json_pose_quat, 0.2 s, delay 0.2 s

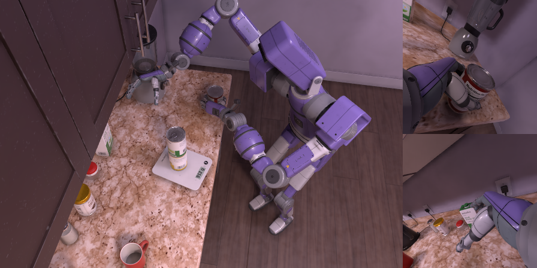R 582 -384 252, 69 53 -49, 65 -75 11, 96, tips 15 -12 123, 22 105 124, 4 106 125, -12 107 122. L 233 -352 61, -60 -69 -39, -76 65 0, 67, tips 15 -4 125, 21 -86 125, 3 -87 125, -13 -87 122. Camera 963 569 1377, -34 -48 -81, -82 58 0
{"right": {"position": [0.582, -0.384, 0.252], "rotation": [0.131, -0.799, -0.328, -0.487], "gripper": 0.096, "thumb": [0.015, -0.012, 0.123], "index": [0.022, 0.105, 0.124], "middle": [0.004, 0.106, 0.125], "ring": [-0.012, 0.107, 0.122]}, "left": {"position": [0.233, -0.352, 0.061], "rotation": [0.502, 0.348, -0.758, 0.227], "gripper": 0.067, "thumb": [0.015, -0.004, 0.125], "index": [0.021, -0.086, 0.125], "middle": [0.003, -0.087, 0.125], "ring": [-0.013, -0.087, 0.122]}}

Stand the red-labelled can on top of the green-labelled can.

{"right": {"index": [0.021, 0.105, 0.125]}, "left": {"position": [0.237, -0.346, 0.143], "rotation": [0.502, 0.351, -0.756, 0.230], "gripper": 0.052, "thumb": [0.017, -0.048, 0.115], "index": [0.021, -0.061, 0.122], "middle": [0.004, -0.072, 0.123], "ring": [-0.013, -0.081, 0.122]}}
